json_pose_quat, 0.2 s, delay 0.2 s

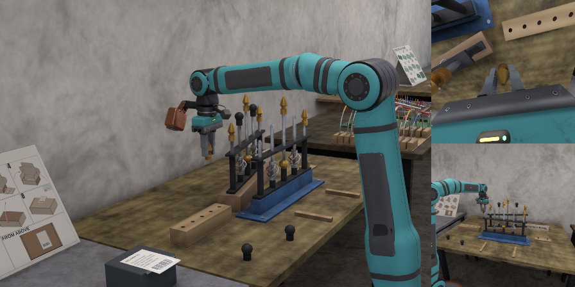R 709 5 973, 1 0 -100, -18 98 0, 25. Base. Camera -493 1232 1410, 67 -70 -23, -73 -68 -3
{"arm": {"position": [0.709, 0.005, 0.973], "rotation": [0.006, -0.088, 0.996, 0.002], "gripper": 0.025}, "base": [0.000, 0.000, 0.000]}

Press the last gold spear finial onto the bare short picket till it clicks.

{"arm": {"position": [0.653, -0.042, 1.058], "rotation": [0.004, -0.087, 0.996, 0.001], "gripper": 0.000}}
